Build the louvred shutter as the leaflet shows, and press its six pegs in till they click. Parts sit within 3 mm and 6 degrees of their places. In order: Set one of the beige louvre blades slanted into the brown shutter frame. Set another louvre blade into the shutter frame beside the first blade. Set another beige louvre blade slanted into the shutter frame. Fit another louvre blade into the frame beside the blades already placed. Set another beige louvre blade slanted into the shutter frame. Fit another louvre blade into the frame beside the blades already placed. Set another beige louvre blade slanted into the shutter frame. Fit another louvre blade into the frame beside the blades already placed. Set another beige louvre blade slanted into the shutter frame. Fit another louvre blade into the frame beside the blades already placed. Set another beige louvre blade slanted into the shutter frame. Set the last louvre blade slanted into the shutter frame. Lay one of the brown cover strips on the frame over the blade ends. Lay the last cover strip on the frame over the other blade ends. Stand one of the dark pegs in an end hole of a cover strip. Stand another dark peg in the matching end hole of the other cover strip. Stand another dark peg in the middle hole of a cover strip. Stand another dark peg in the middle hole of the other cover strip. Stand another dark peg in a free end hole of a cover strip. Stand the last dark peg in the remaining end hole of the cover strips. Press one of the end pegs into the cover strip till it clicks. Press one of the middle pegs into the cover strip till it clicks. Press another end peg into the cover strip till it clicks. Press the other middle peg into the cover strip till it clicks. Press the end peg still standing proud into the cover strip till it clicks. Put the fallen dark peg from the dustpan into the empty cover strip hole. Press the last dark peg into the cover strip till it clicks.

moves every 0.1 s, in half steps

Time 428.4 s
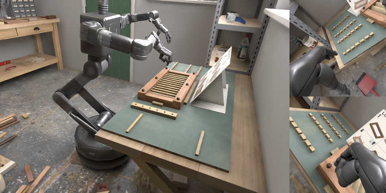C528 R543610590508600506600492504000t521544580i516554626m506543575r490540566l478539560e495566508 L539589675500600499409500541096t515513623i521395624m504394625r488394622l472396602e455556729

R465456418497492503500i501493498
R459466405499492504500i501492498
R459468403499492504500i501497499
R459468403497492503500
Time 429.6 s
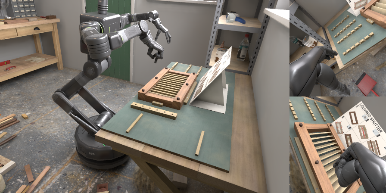C528 R519589532502600501598498522000t521544580i518546624m506543575r490540566l478539560e448553462 L539589675500600499409500541096t515513623i521395624m504394625r488394622l472396602e455555729

R467474423499494504500
R482484456i500502501
R493494483
hold
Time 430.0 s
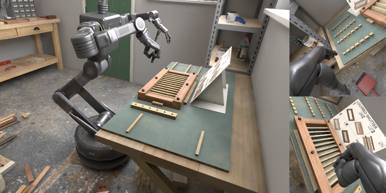C528 R514586522500600500597500525000t521544580i518547624m506543575r490540566l478539560e437552459 L539589675500600499409500541096t515513623i521395624m504394625r488394622l472396602e455555729

Ri499501500
hold
R499500497500498500500
Ri500503501
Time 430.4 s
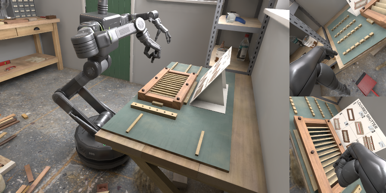C528 R514586522500600500597500525000t521544580i518546624m506543575r490540566l478539560e437552459 L539589675500600499409500541096t515513623i521395624m504394625r488394622l472396602e455555729

R499500497500500500500t500501507i499511504m500500504r500500501
Rt498494527i498528505m500502520r500498513l500498505
Rt496470542i501543503m498522541r498512540l500500526
Rt495447534i503547498m498555544r497542553l496525546
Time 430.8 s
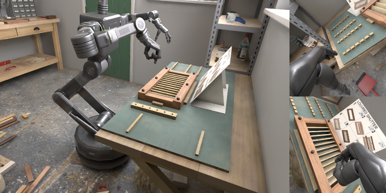C528 R514586522500600500597500525007t519537608i516573629m505546598r490538583l479536569e437552459 L539589675500600499409500541096t515513623i521395624m504394625r488394622l472396602e455555729

Rt496452516i505533495m499553528r497567539l492559538
Rm500538508r499550515l493560516
Rt499489498m500518500r501527500l499537498
Rt500496499r501510498l501514495
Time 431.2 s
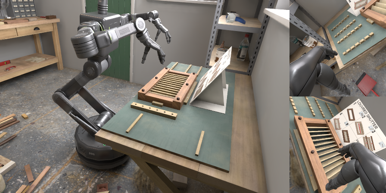C528 R514586522500600500597500525096t515490624i521603625m504602626r487601623l471597606e437552459 L539589675500600499409500541096t515513623i521395624m504394625r488394622l472396602e455555729

Rl501506497
Rl500504497
hold
hold
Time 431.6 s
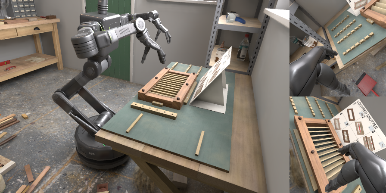C528 R514586522500600500597500525096t515488623i521603625m504606626r488607622l472601604e437552459 L539589675500600499409500541096t515513623i521395624m504394625r488394622l472396602e455555729

hold
hold
hold
hold
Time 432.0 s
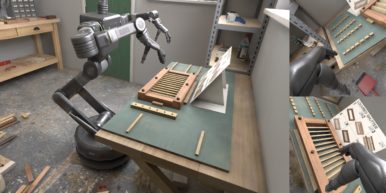C528 R514586522500600500597500525096t515488623i521603625m504606626r488607622l472601604e437552459 L539589675500600499409500541096t515513623i521395624m504394625r488394622l472396602e455555729

done
